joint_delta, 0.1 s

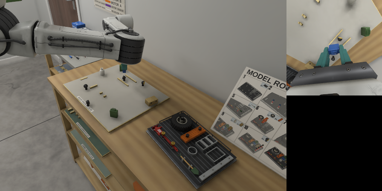R joints 35 80 -97 105 79 -85 111, 846 106 124, -1 2 -100, 63 77 1, 34. Torso joints 470. Base. Camera 270 -661 649, 55 58 -60, 74 -67 3

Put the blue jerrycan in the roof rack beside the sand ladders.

R589506495528518498403494
